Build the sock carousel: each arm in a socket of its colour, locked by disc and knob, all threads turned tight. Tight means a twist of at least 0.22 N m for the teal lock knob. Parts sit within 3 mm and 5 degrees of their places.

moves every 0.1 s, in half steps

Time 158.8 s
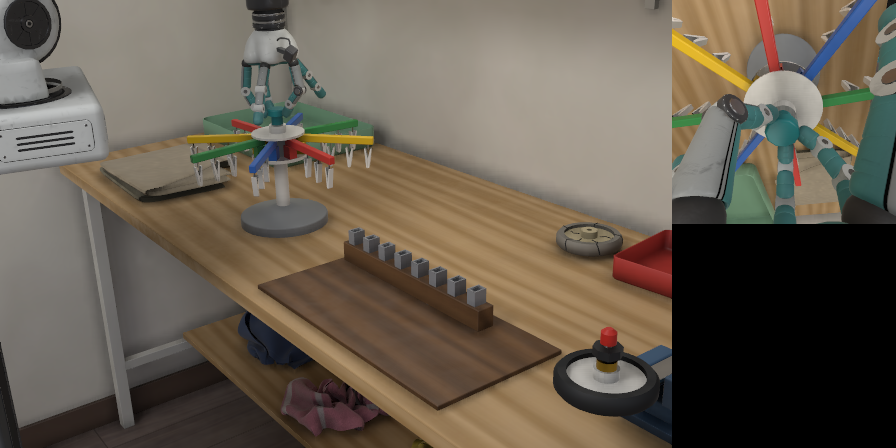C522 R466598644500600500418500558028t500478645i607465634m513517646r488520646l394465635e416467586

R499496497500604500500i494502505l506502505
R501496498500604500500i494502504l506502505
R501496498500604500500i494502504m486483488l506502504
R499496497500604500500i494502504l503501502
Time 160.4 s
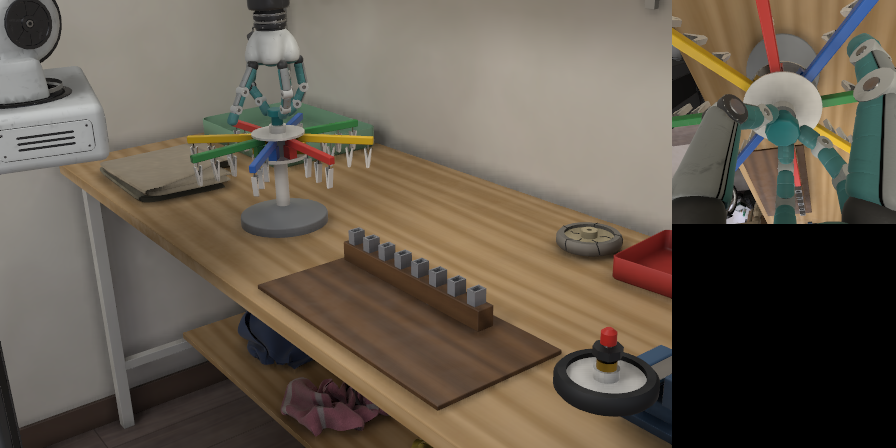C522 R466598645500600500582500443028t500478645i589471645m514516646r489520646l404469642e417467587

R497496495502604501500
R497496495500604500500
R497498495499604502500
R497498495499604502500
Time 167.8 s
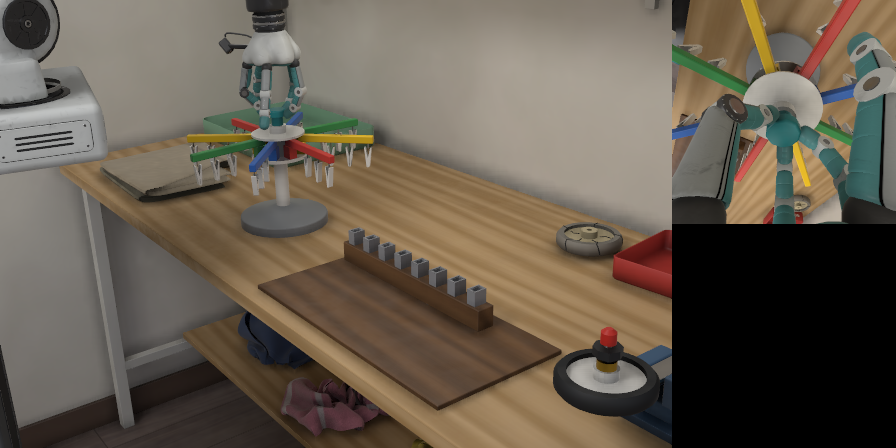C522 R466599645501600500599499511028t500478645i589471645m514517645r487519645l402468642e417467587

R499514497500562500500
R499514497500552500500
R499514497500528500500
hold
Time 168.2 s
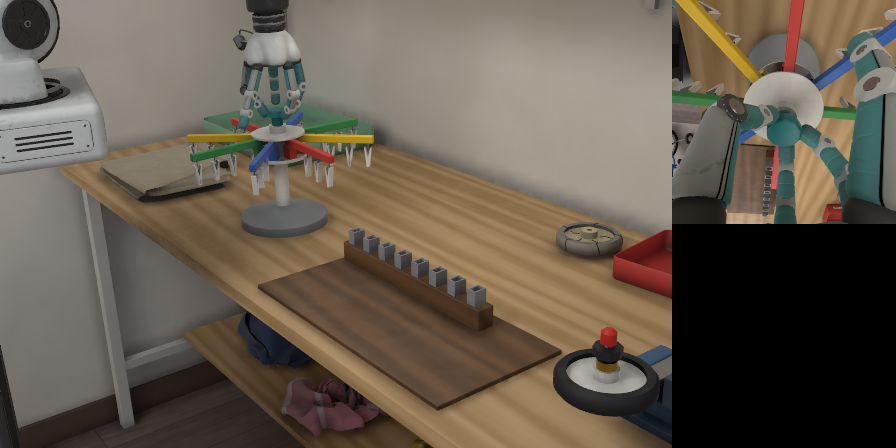C522 R466599644501600500597499476028t500478645i589471645m516516645r489520645l402468642e417467587

hold
R501514498499524502500
R501514498499546502500
R500514500500554500500
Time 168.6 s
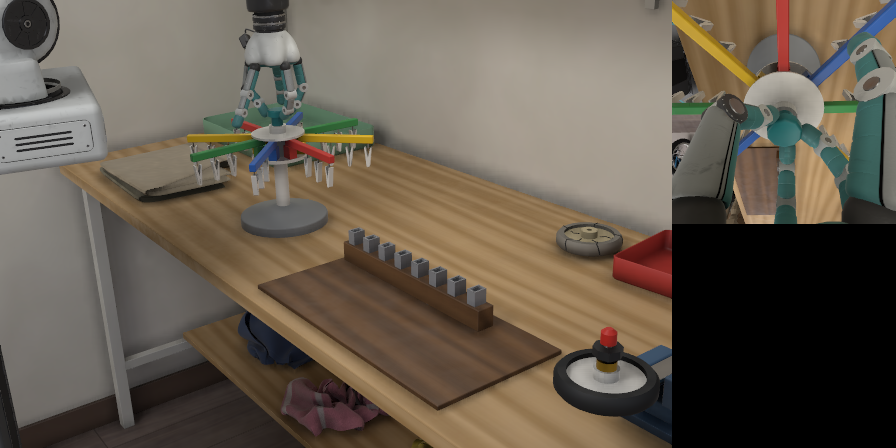C522 R466599644500600500592500460028t500478645i589471645m517515645r491520645l402468642e417467587

R500514500500556500500
R501514498500556500500
R501512498500552500500m483489491
R501512498500532500500m482489490
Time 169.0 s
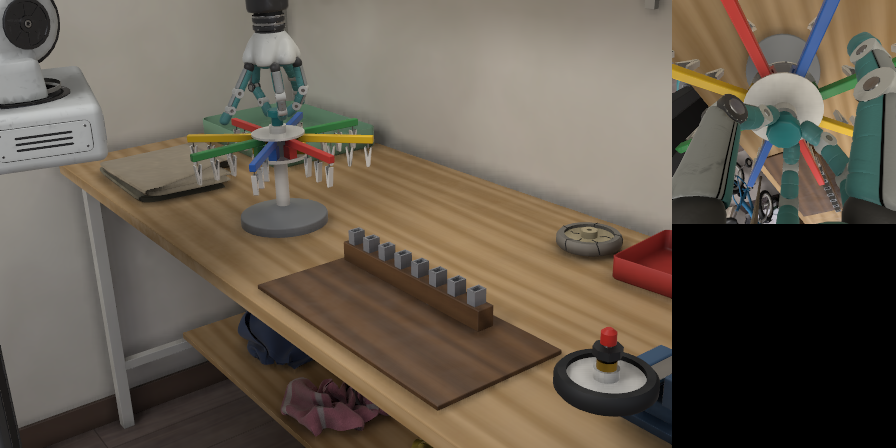C522 R466599645501600500569499428029t500479645i589471645m519512644r495522644l402468642e417467587

R501512496499512502500
R497510495m483491491
hold
Rt500516491m487494494r506486493l499499499
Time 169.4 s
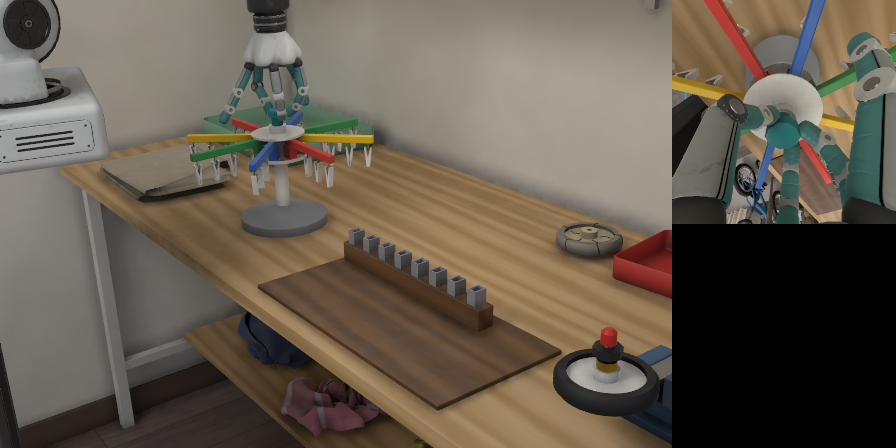C522 R466599645501600500566500425028t500478645i589471645m518511644r495522644l402468642e417467587

R497504495500490500500t500506497m495498498r501494498l499500500
R497498495500478500500t500499500m500501500r499500500
R499494496500474500500r499500500
R499492496500476500500m500500499
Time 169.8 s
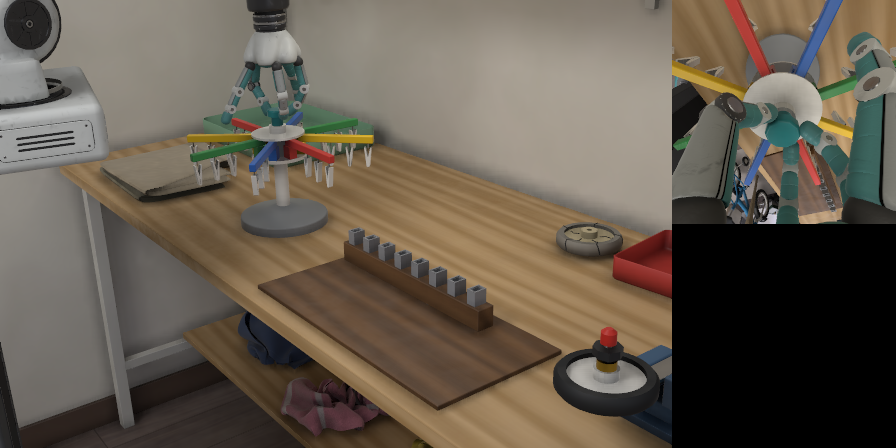C522 R466598645501600500576499435032t500476645i589471645m519513645r493524645l402469641e417467587

R497492495502484501500t500500499m500500499r500501499l501500501
R497490497t500498500m502502500r499502500
R499486497t500492500i508498496m503509501r493505501l495498497
R499480497t500488501i513496493m504515502r489506502l492497494
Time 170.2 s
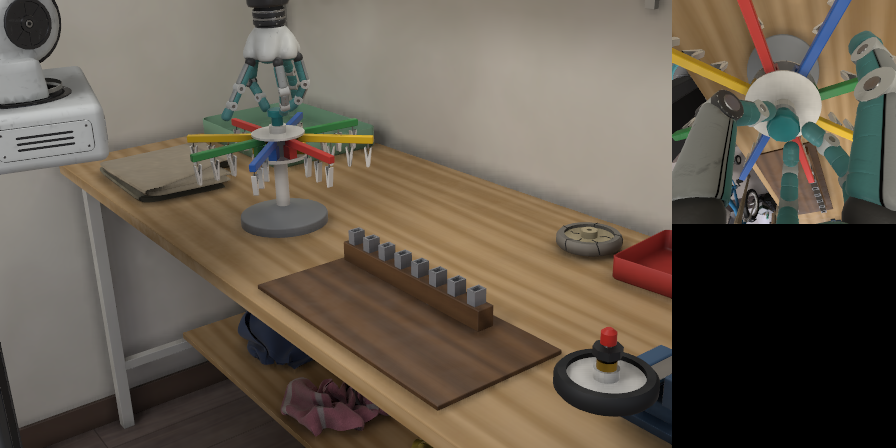C522 R466596645501600501579500439040t500471645i593470643m521517645r490526645l401468640e416466586

R497470495t500489501i513496492m503515502r488506502l490497492
R492460493i513496491m501510501r491504501l493498495
R482452486i511496491m500505501
R468448477i510497492r497501500l492497492
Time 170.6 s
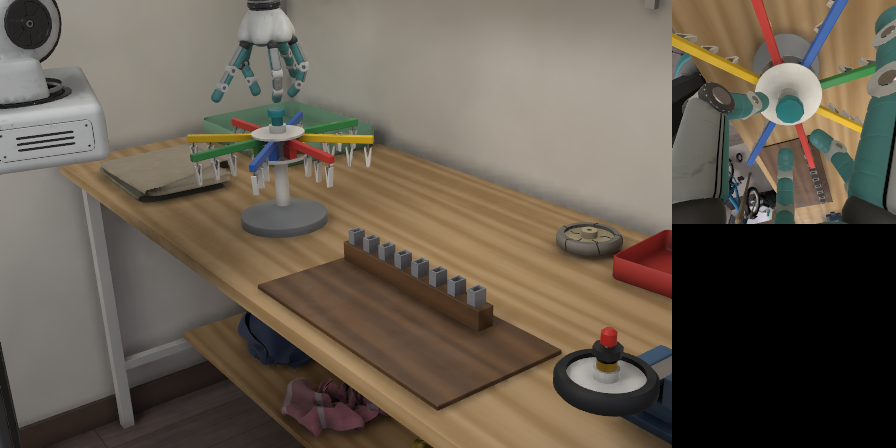C522 R463587643501600501579500439058t500463646i608465633m523529646r480531646l394466635e412463582

R449448463i506498495r498500500l495498495
R434452451m500501500l494498495
R423462446
R421474445
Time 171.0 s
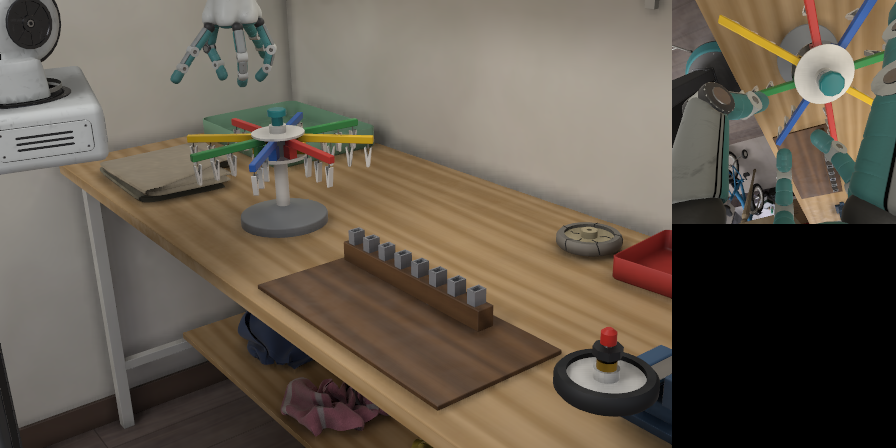C522 R449578633501600501579500439059t500462646i612464630m523530647r478531647l387463629e400455569

R430484450
R444492459
R468496475
hold
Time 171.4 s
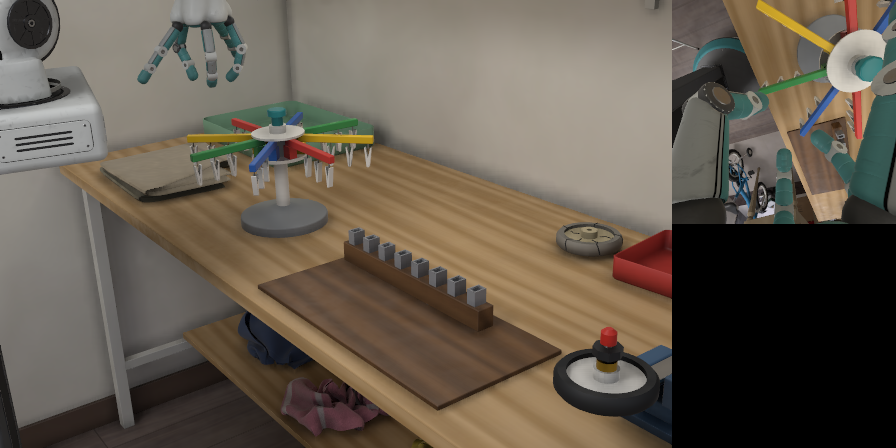C522 R439577626501600501579500439059t500462646i612464630m523531647r478531647l387463629e391452559

hold
hold
hold
hold
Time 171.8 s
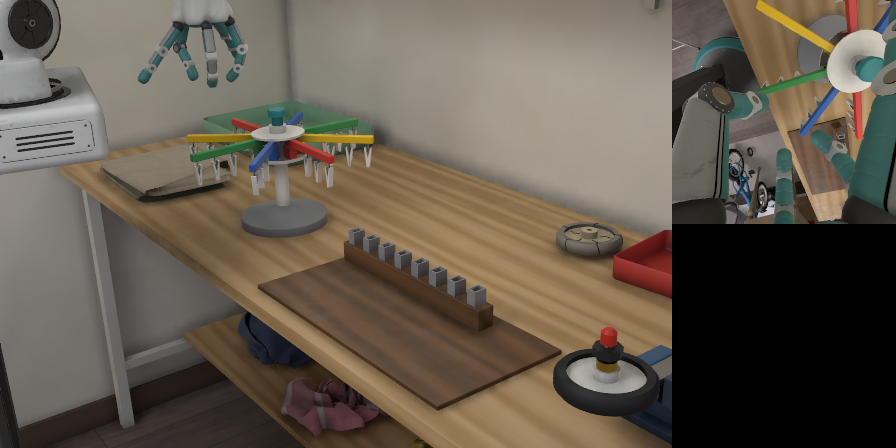C522 R439577626501600501579500439059t500462646i612464630m523531647r478531647l387463629e392452559

hold
hold
hold
hold
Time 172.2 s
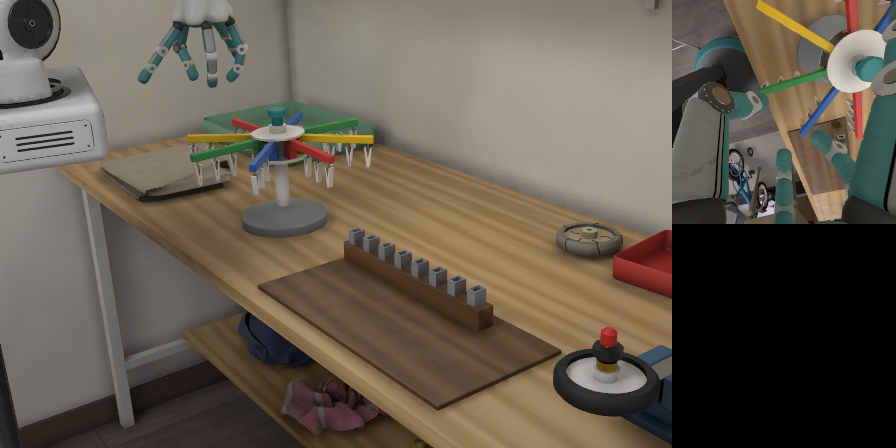C522 R439577626501600501579500439059t500462646i612464630m523531647r478531647l387463629e392452559

hold
hold
hold
hold
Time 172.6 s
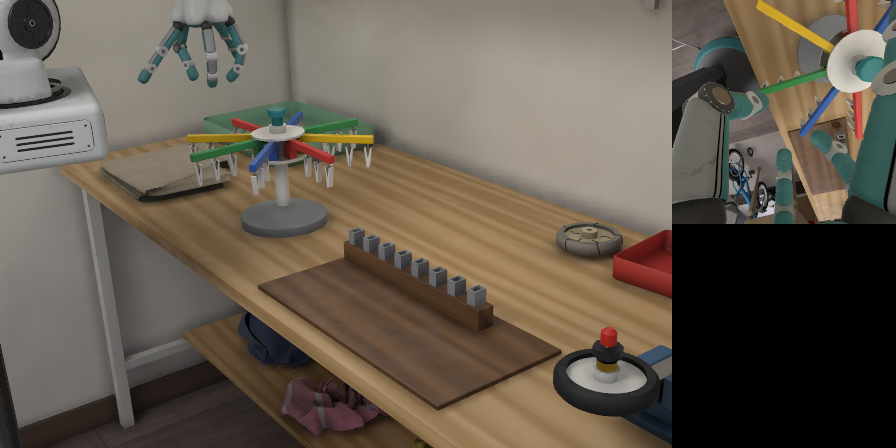C522 R439577626501600501579500439059t500462646i612464630m523531647r478531647l387463629e392452559

done
